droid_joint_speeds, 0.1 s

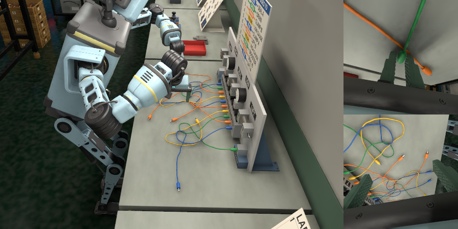R joints 107 75 -54 113 115 -102 -45, 404 -343 238, 0 34 -94, -100 0 0, 110. L joints 119 50 -112 117 79 -102 171, 405 334 18, -13 49 -86, -97 -23 1, 17. Torso joints 414. Base. Camera 387 -1339 912, 1 80 -60, 100 0 2

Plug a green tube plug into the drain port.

[0.00, 0.01, 0.00, 0.01, 0.01, 0.00, 0.00, 0.00, 0.00, 0.00, 0.00, 0.01, 0.00, 0.00, 0.01, 1.00, 0.000, 0.000, 0.000, 0.00]
